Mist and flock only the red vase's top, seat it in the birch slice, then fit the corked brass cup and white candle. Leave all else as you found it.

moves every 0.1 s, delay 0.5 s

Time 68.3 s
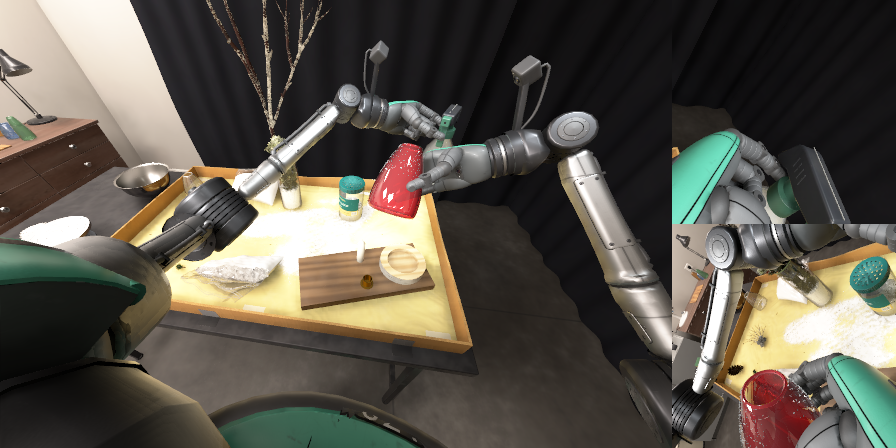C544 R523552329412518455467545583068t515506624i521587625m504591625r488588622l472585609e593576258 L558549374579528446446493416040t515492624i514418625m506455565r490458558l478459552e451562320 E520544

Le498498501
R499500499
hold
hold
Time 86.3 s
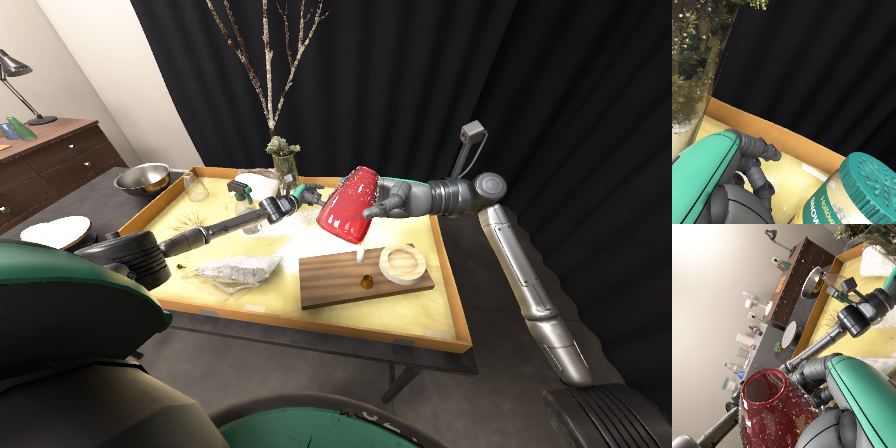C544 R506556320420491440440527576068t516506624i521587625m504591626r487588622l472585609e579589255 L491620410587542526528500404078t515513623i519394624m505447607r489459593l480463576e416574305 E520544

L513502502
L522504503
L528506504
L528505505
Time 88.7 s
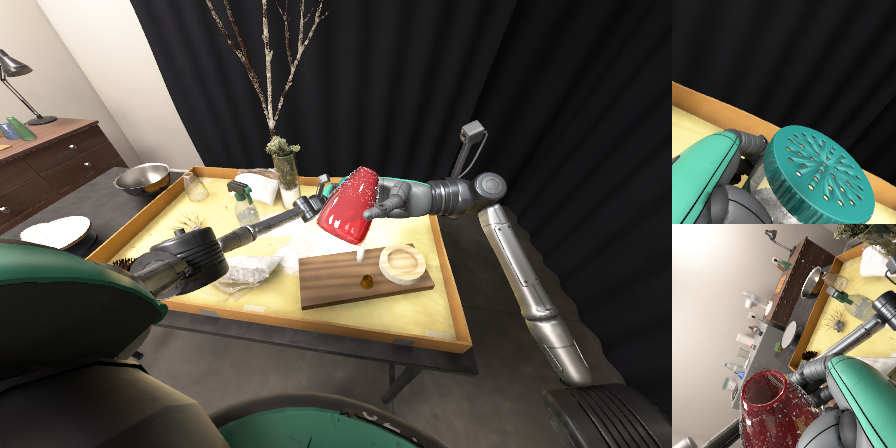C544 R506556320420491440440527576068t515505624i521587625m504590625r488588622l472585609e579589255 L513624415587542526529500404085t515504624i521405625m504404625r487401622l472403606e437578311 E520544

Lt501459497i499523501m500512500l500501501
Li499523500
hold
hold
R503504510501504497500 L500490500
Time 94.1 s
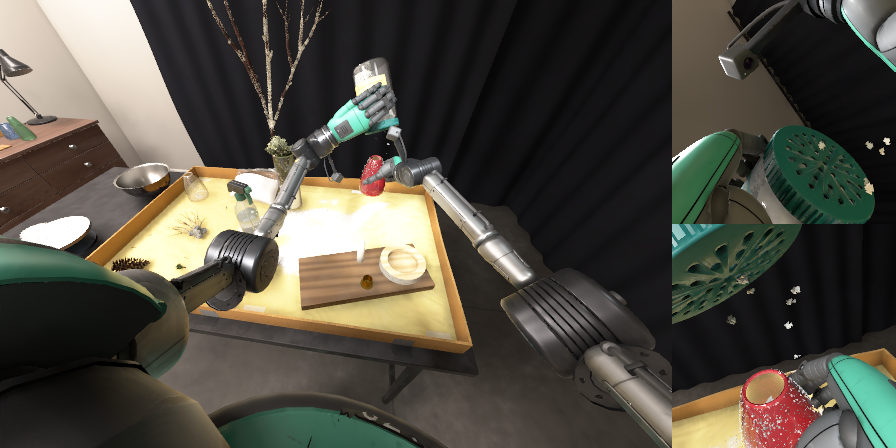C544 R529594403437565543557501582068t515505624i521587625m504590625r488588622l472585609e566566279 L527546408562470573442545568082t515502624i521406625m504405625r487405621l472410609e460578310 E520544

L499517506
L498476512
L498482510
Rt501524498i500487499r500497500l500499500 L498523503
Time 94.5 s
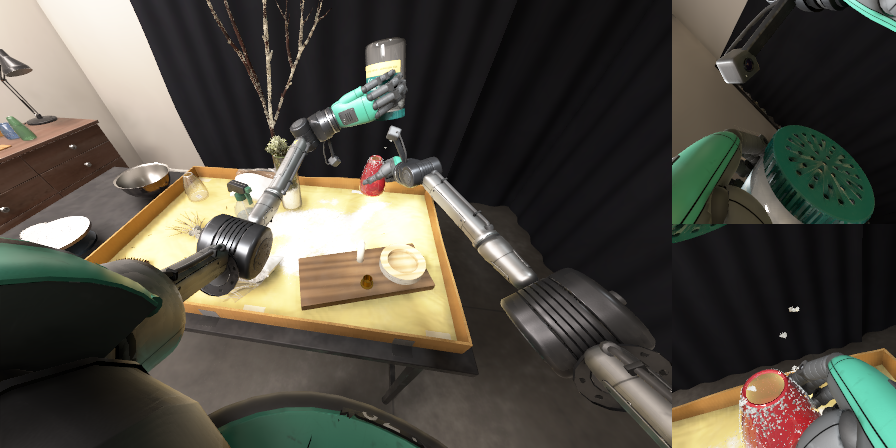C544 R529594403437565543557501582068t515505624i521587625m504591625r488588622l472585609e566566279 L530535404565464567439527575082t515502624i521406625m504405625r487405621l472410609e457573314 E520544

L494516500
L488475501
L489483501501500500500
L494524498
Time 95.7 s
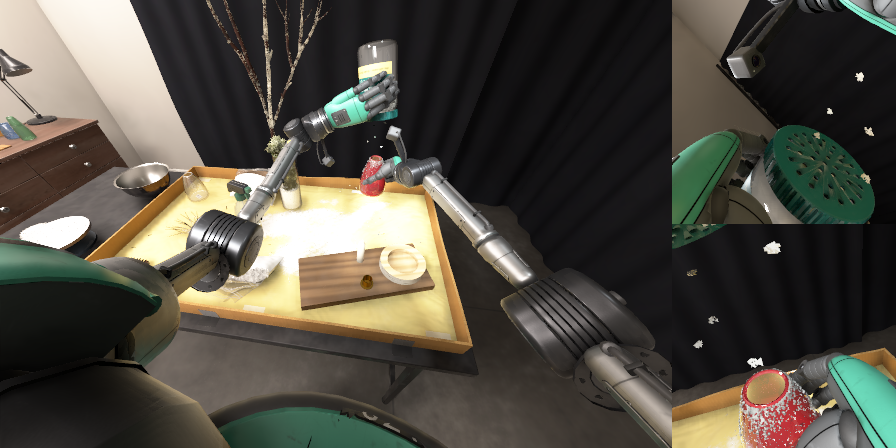C544 R529594403437565543557501582068t515506624i521587625m504591625r487588622l472584609e566566279 L525536405566464566439526575082t515502624i521406625m504405625r487405621l472410609e453572315 E520544

L506515501
L509475505
L509483505
L505524502
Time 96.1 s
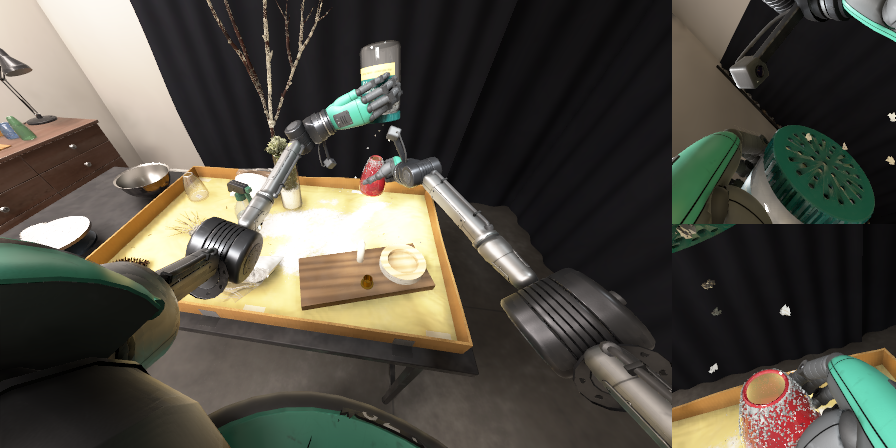C544 R529594403437565543557501582068t515506624i521587625m504591625r487588622l472584609e566566279 L527536403565464566439527575082t515502624i521406625m504405625r487405621l472410609e453575313 E520544

L500516506
L497475511
L497483510
L497524504
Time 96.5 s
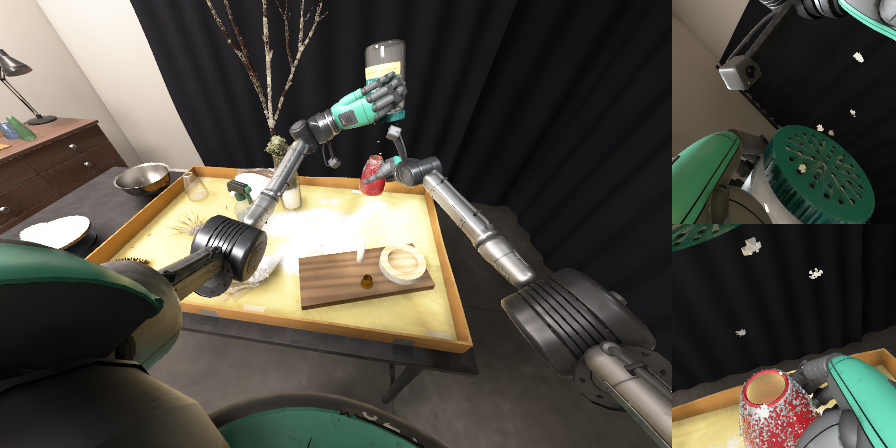C544 R529593403437565543557501582068t515506624i521587625m504591625r487588622l472584609e566566279 L530535404566464566439527575082t515502624i521406625m504405625r487405621l472410609e455574314 E520544

L493517501
L488475501
L489483501
L495523498
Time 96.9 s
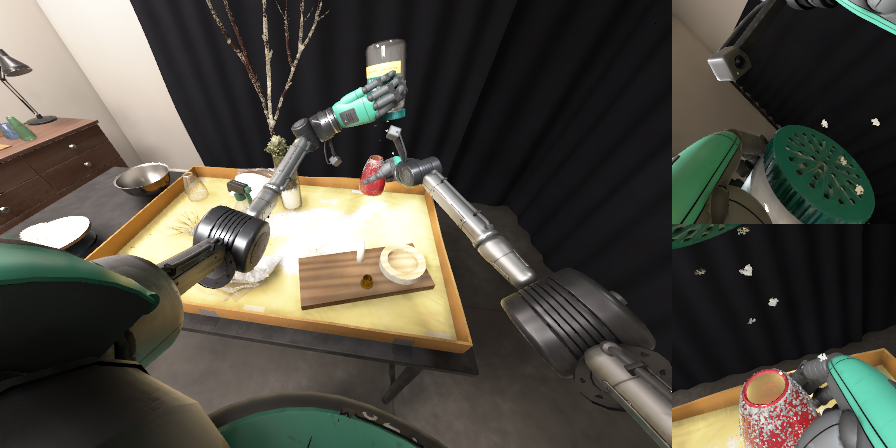C544 R529593403437565543557501582068t515506624i521587625m504591625r487588622l472584609e566566279 L530535407566463566439526575082t515502624i521406625m504405625r487405621l472410609e456571316 E520544

L497516493e499513493
L496476489e494510495
L496483490
L498524493
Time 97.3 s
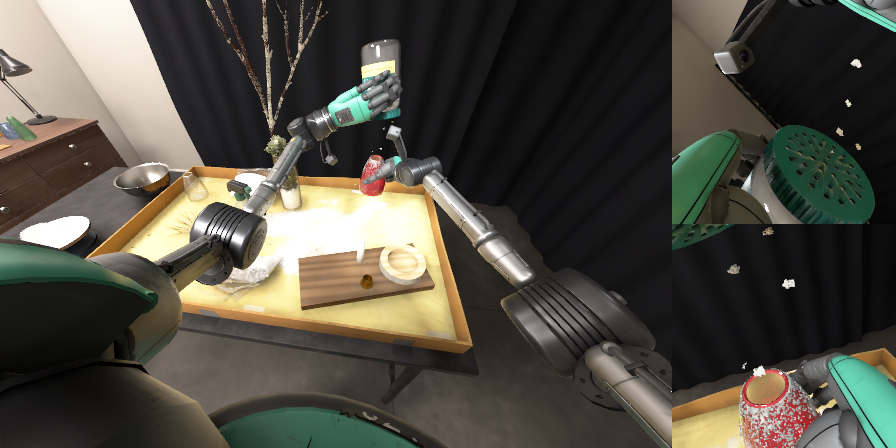C544 R529593403437565543557501582068t515506624i521587625m504591625r487588622l472584609e566566279 L527536408566464566439527575082t515502624i521406625m504405625r487405621l472410609e455569316 E520544

L503516494
L508476492
L508483493
L505524496
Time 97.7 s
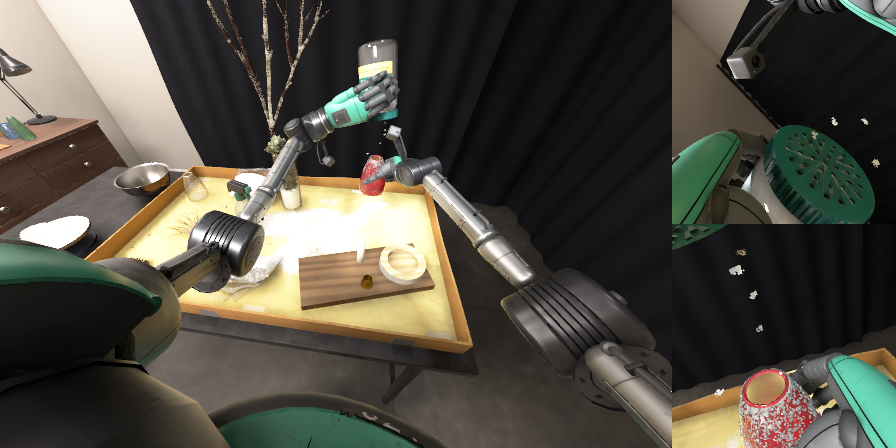C544 R529593403437565543557501582068t515506624i521587625m504591625r487588622l472584609e566566279 L525536405565464566439527575082t515502624i521406625m504405625r487405621l472410609e453572315 E520544

L507516501
L510476505
L509483505
L505524503
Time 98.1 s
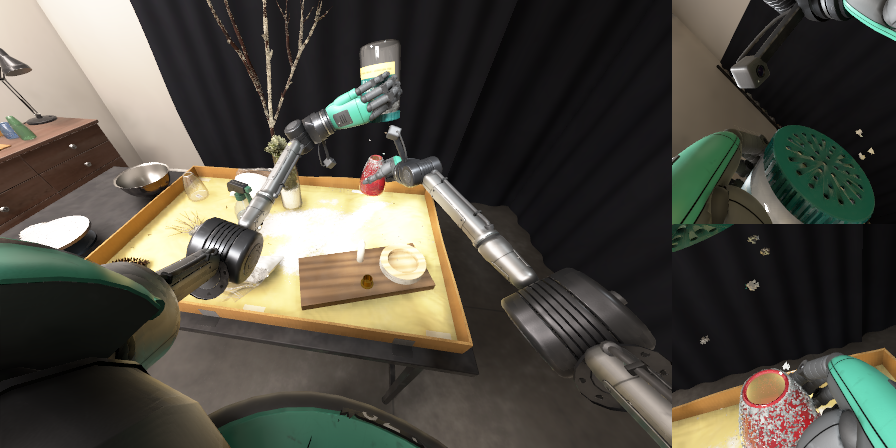C544 R529593403437565543557501582068t515506624i521587625m504591625r487588622l472584609e566566279 L527535403565464566439527575082t515502624i521406625m504405625r487405621l472410609e453575313 E520544

L500516506
L497475511
L496482510
L498524504
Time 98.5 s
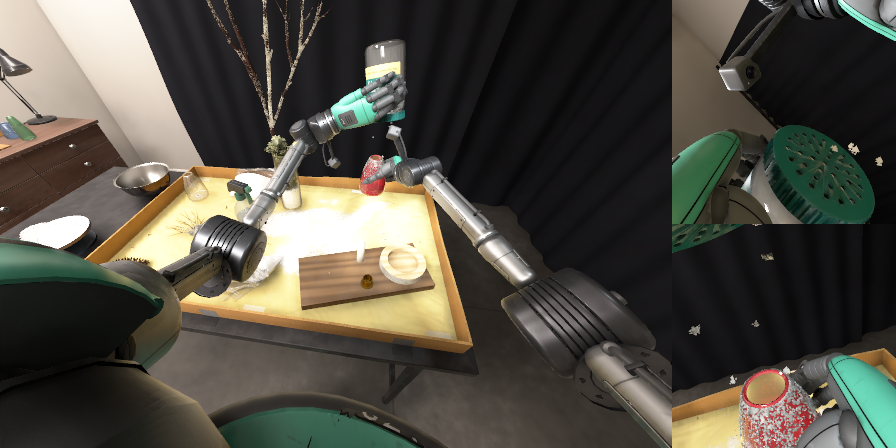C544 R529593403437565543557501582068t515506624i521587625m504591625r487588622l472584609e566566279 L530536404566464566439526575082t515502624i521406625m504405625r487405621l472410609e455573314 E520544

L494517500
L488475501
L489483501
L495524498i499523500m501512499r500507501
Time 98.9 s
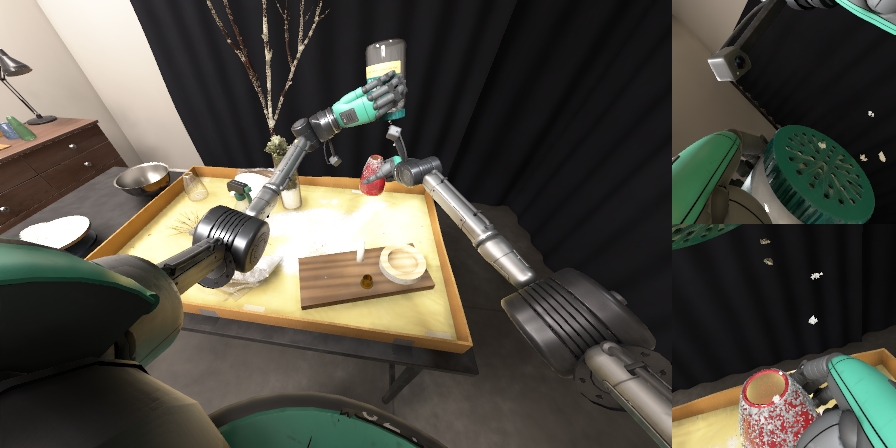C544 R529593403437565543557501582068t515506624i521587625m504591625r487588622l472584609e566566279 L530535407566463566439526575082t515502624i521406625m504405625r487405621l472410609e456571316 E520544

L497516493e500513492
L495476489
L496483490
L498524493
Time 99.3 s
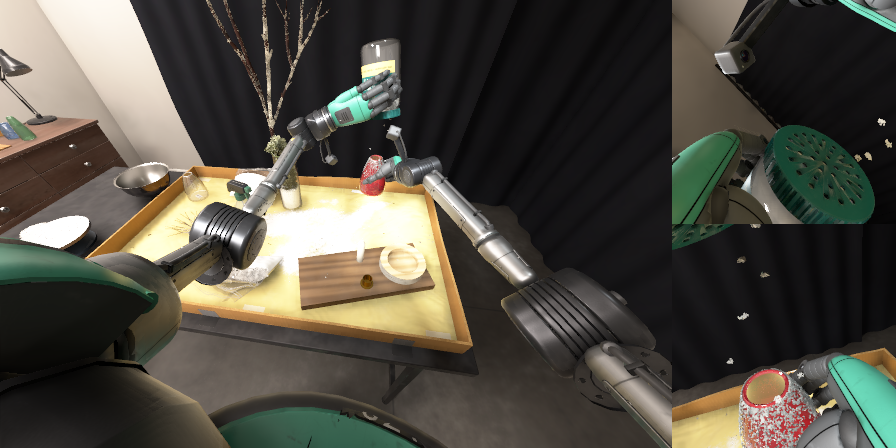C544 R529593403437565543557501582068t515506624i521587625m504591625r487588622l472584609e566566279 L527535408566464566439527575082t515502624i521406625m504405625r487405621l472410609e455569316 E520544

L504515494
L509475492
L509483493
L504527495
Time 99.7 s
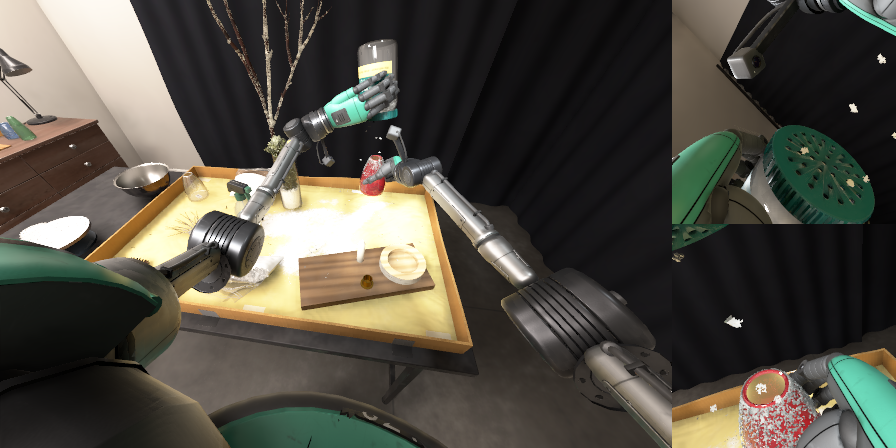C544 R529593403437565543557501582068t515506624i521587625m504591625r487588622l472584609e566566279 L525536405566464566439526575082t516502624i521406625m504405625r487405622l472410609e452573314 E520544

L500541498
L499520500
hold
hold
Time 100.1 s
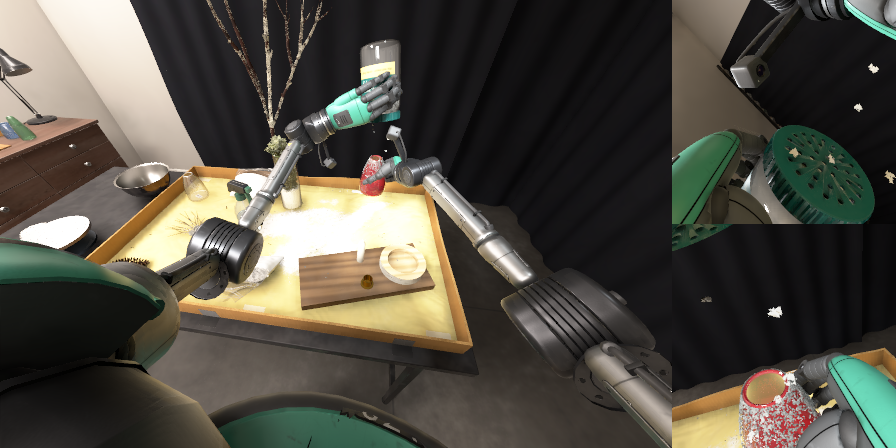C544 R529594403437565543557501582068t515506624i521587625m504591625r487588622l472584609e566566279 L527535403565464566439527575082t516502624i521406625m504405625r487405622l472410609e453575313 E520544

hold
hold
hold
hold
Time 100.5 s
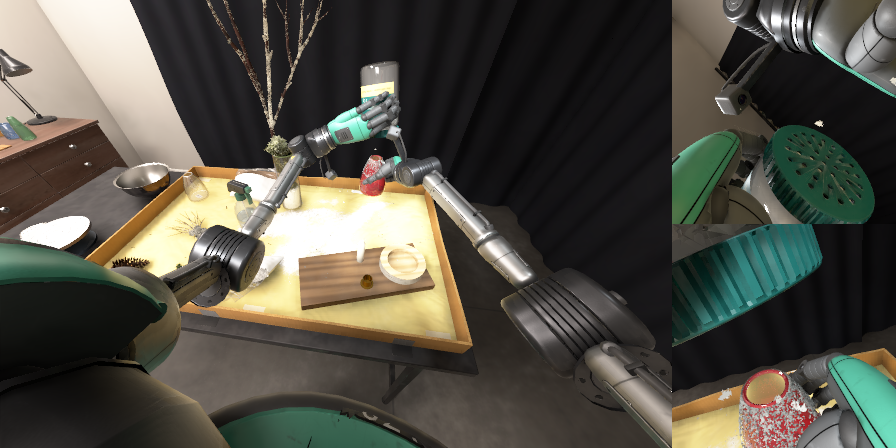C544 R529593403437565543557501582068t515506624i521587625m504591625r487588622l472584609e566566279 L527547402565464566439527575082t516502624i521406625m504405625r487406622l472410609e453578311 E520544

hold
hold
hold
L506472502
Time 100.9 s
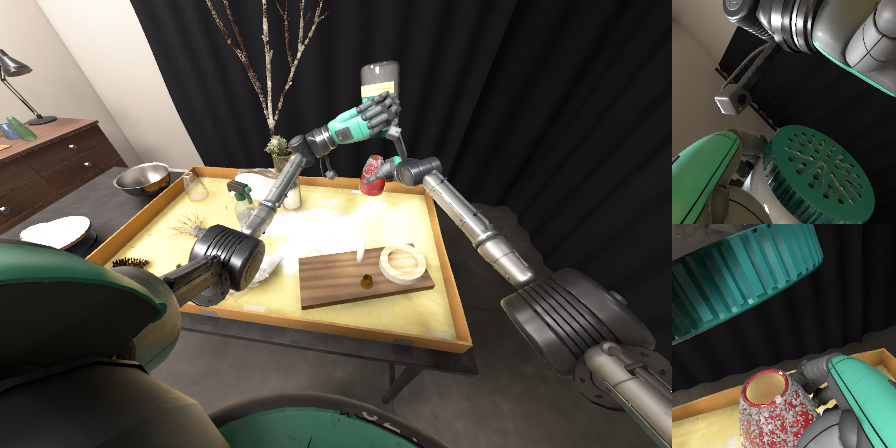C544 R529593403437565543557501582068t515506624i521587625m504591625r487588622l472584609e566566279 L528547402566464566439527575082t516502624i521406625m504405625r487406622l472410609e453578312 E520544

L511454505
L510481504
L504526503
L499513507
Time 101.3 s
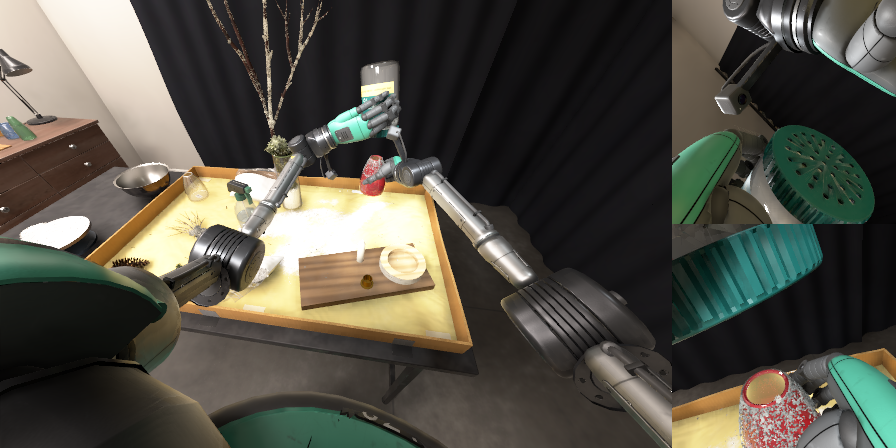C544 R529593403437565543557501582068t515506624i521587625m504591625r487588622l472584609e566566279 L528547402566464566439527575082t516502624i521406625m504405625r487406622l472410609e453578311 E520544

L496474512
L497486509
L498525503
L494513500
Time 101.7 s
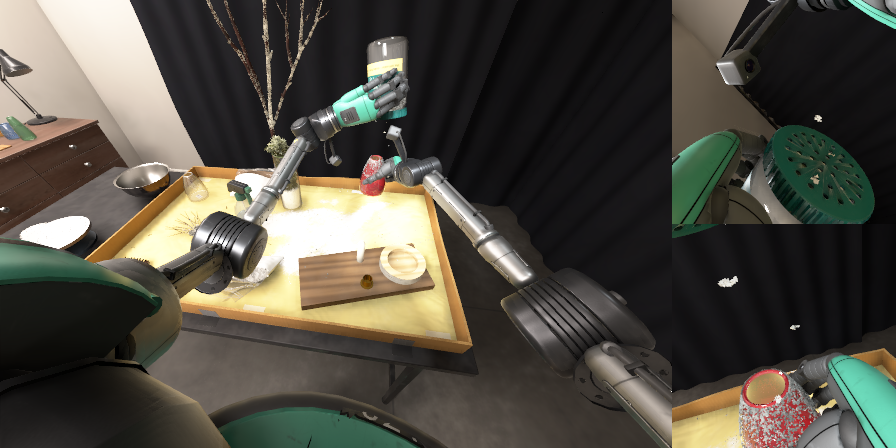C544 R529593403437565543557501582068t515506624i521587625m504591625r487588622l472584609e566566279 L531539404566464566439527575082t516502624i521406625m504405625r487406622l472410609e455573315 E520544

L488474501e495497502
L489487501
L495525498
L497513493
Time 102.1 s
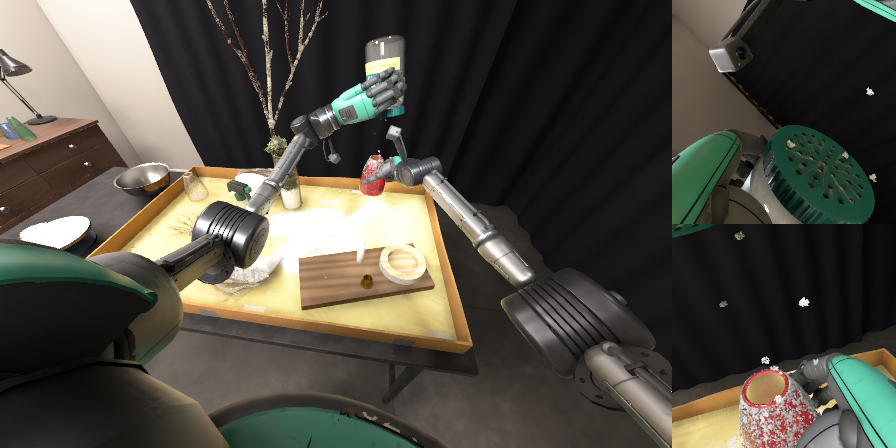C544 R529593403437565543557501582068t515506624i521587625m504591625r487588622l472584609e566566279 L530539407566464566439527575082t516502624i521406625m504405625r487406622l472410609e456569317 E520544

L495474489
L496486490
L499525493
L505513494
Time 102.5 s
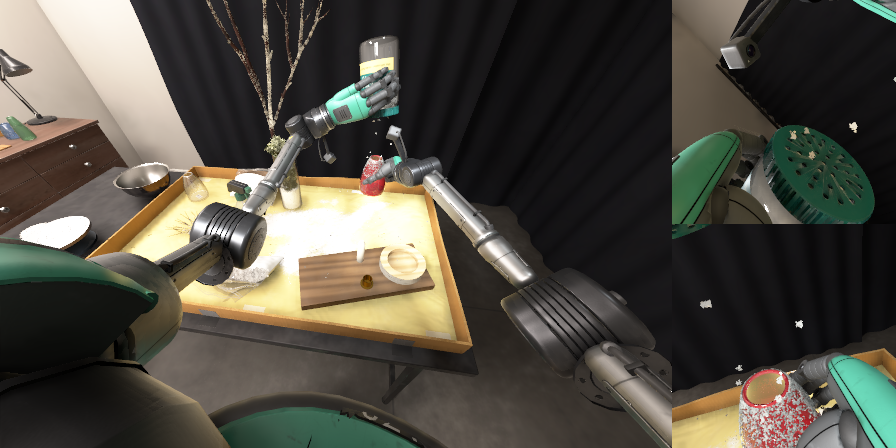C544 R529593403437565543557501582068t515506624i521587625m504591625r487588622l472584609e566566279 L526539408566464566439526575082t516502624i521406625m504405625r487406622l472410609e455569317 E520544

L509474492
L508486493
L503529497499500499500
L499535508492500496500
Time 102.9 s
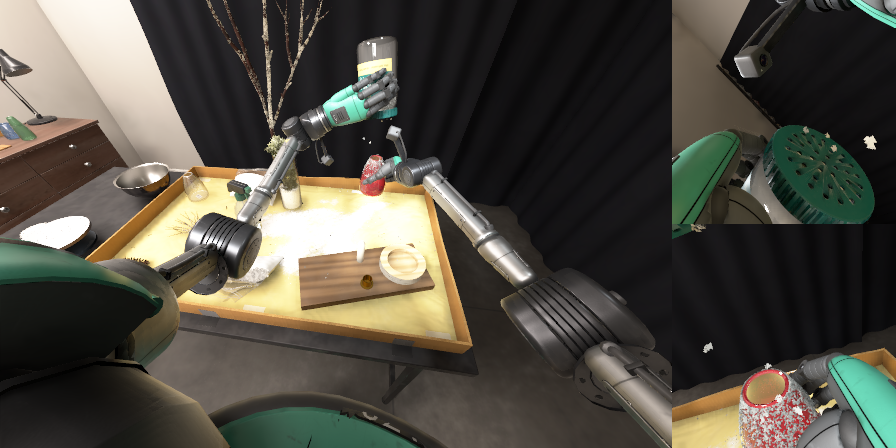C544 R529593403437565543557501582068t515506624i521587625m504591625r487588622l472584609e566566279 L525539405566464567439527575082t516502624i521406625m504405625r487406622l472410609e452573315 E520544

L497510517484500491500
L495499520473500485500
L493505517465500481500
L493512513461500478500
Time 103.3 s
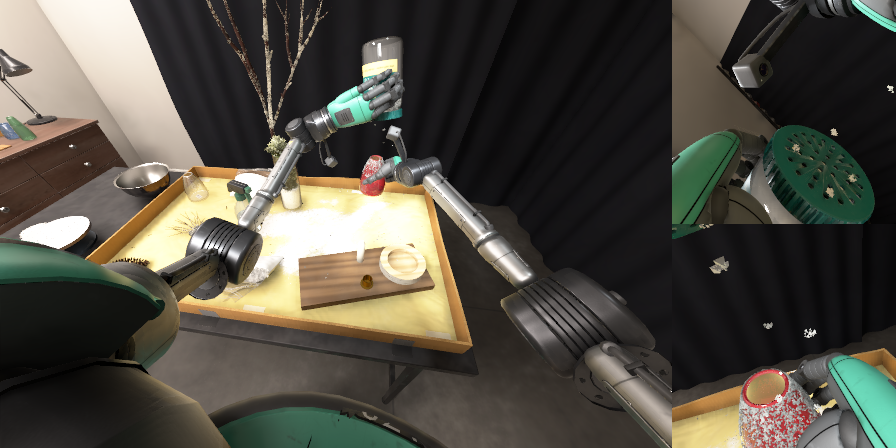C544 R529593403437565543557501582068t515506624i521587625m504591625r487588622l472584609e566566279 L528542403565464567439527574082t516502624i521406625m504405625r487406622l472410609e453577312 E520544

L492513512460500478500e508521481
L489513516460500478500
L486511522460499478500
L485510526460499477500
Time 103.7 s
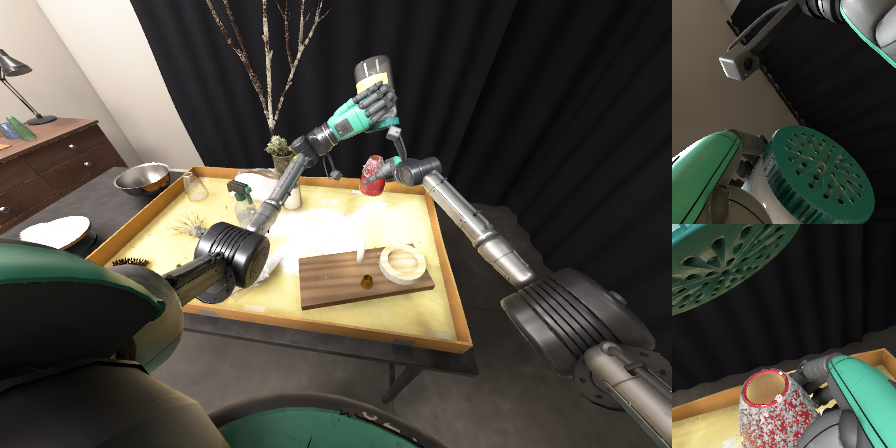C544 R529594403437565543557501582068t515506624i521587625m504591625r487588622l472584609e566566279 L526546409561474575445554564082t516502624i521406625m504405625r487406622l472410609e456576312 E520544

L484511527459499478500
L485509525460499478500
L486508522460499478500i500523500m499511499r501506501
L489506518460500478500
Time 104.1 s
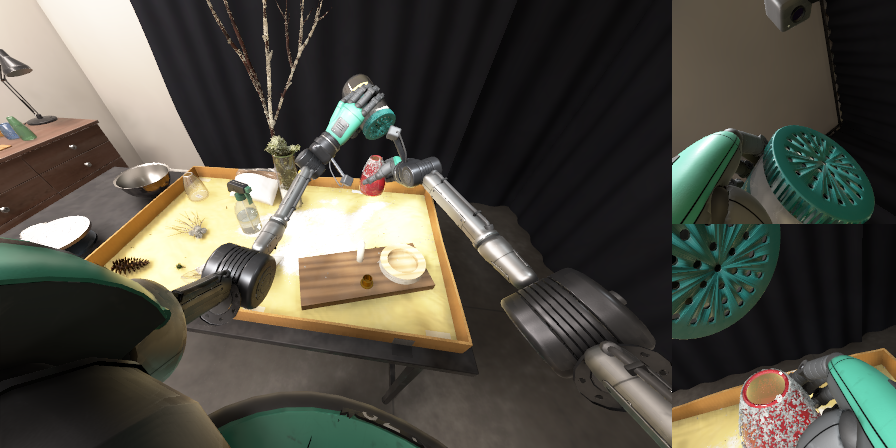C544 R529593403437565543557501582068t515506624i521587625m504591625r487588622l472584609e566566279 L521553417558504582471595515082t516502624i521406625m504405625r487406622l472410609e458584306 E520544

L489506516460500478500
L490505514461499479500
L490505513461499480500r501505500
L492502510464500482500
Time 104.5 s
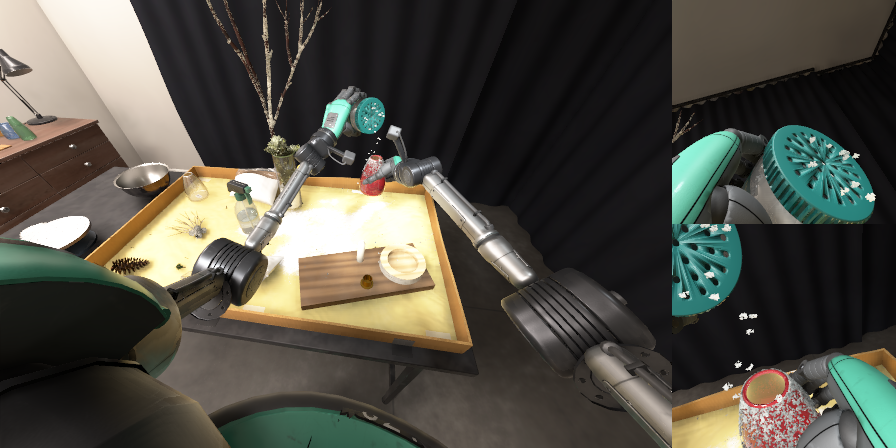C544 R529593403437565543557501582068t515506624i521587625m504591625r487588622l472584609e566566279 L517557426562527574497594467082t515502624i521406625m504405625r487406622l472410609e454582308 E520544

L493499507468500483500
L495497505471500485500
L496496504475500487500
L497495503480500489500
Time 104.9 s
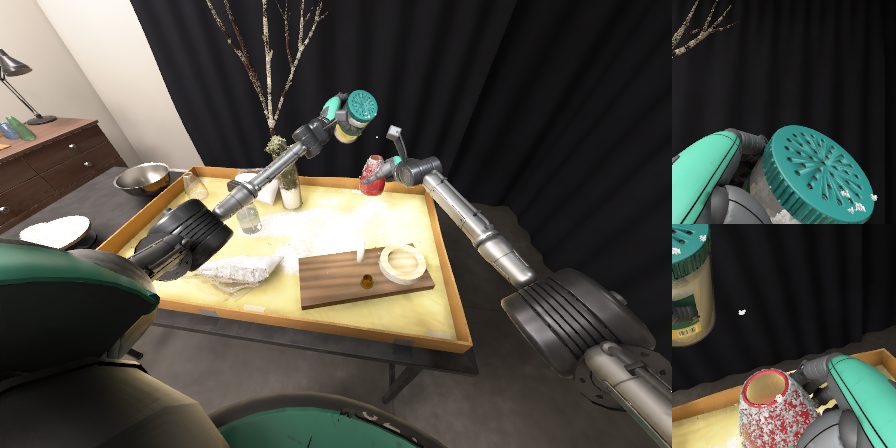C544 R529593403437565543557501582068t515506624i521587625m504591625r487588622l472584609e566566279 L514561432573542554522561423082t515502624i521406625m504405625r487405622l472410609e439569317 E520544

L500497500488500493500
hold
hold
hold
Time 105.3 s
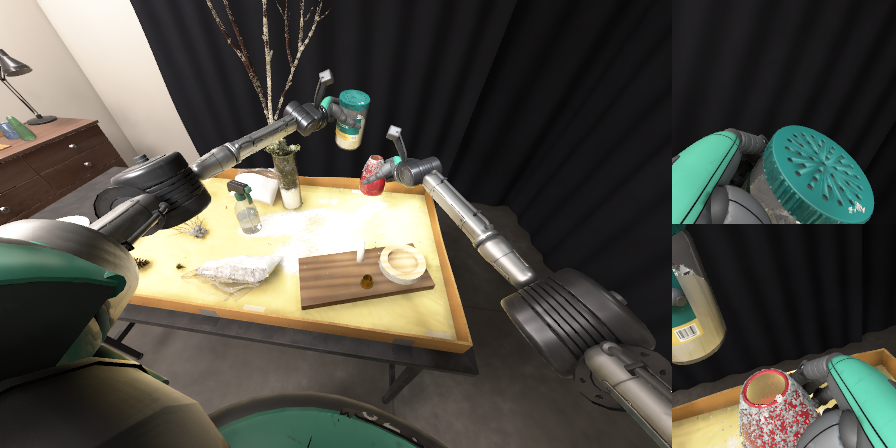C544 R529593403437565543557501582068t515506624i521587625m504591625r487588622l472584609e566566279 L512561435583544535531516406082t515502624i521406625m504405625r487405622l472410609e434550323 E520544

hold
hold
hold
L500499500
